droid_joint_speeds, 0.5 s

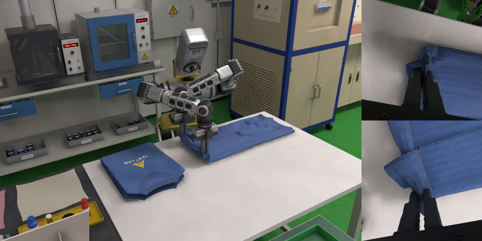R joints 116 13 -115 75 -60 80 40, 499 -51 62, -1 0 -100, -24 97 1, 8. L joints 127 -7 -107 94 -52 72 102, 310 -100 65, -1 3 -100, -24 97 3, 6. Torso joints 235. Base. Camera 1768 -473 854, -88 22 -43, 26 97 -3

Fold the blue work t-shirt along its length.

[0.06, -0.12, 0.07, -0.09, 0.06, 0.09, 0.05, 0.94, 0.09, 0.20, 0.06, 0.19, 0.03, 0.03, 0.01, 0.96, 0.000, 0.000, 0.000, 0.000]
